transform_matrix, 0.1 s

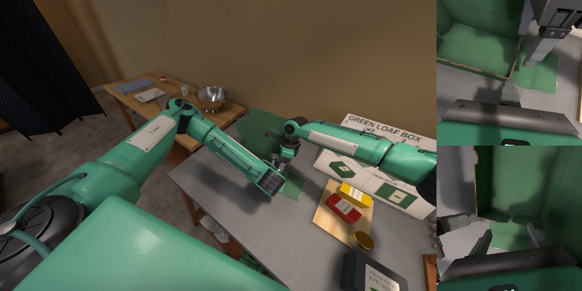R 632 -59 88, -15 0 -99, 99 8 -15, 79. L 543 -30 61, 58 -6 -81, -10 -99 0, 0. Base. Head 24 45. Camera 130 33 644, 64 29 -71, 41 -91 0
right matrix: -0.078 0.985 -0.153 0.632 0.997 0.078 -0.004 -0.059 0.008 -0.153 -0.988 0.088; gripper: 0.079
left matrix: 0.809 -0.101 0.580 0.543 -0.080 -0.995 -0.061 -0.030 0.583 0.002 -0.813 0.061; gripper: 0.000
base: 0.000 0.000 0.000
head: 0.420 0.786

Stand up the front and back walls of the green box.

right matrix: 0.053 0.982 -0.180 0.631 0.999 -0.051 0.015 -0.055 0.005 -0.181 -0.983 0.084
left matrix: 0.808 -0.101 0.580 0.543 -0.081 -0.995 -0.060 -0.030 0.584 0.001 -0.812 0.061
